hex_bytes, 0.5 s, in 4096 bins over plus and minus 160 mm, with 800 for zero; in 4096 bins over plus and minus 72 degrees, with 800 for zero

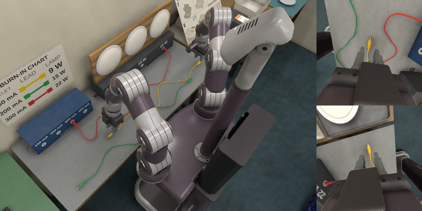R 305 1051 1033, 12 99 12, 71 -1 -70, 30. L -153 1052 555, -12 99 -11, -71 0 70, 30. Base. Camera 1118, 5 84 55, 100 -6 0

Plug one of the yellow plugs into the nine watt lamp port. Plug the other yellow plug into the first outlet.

8017F1A1780B80D7F4AF780E804A068148047E0AF7800800800
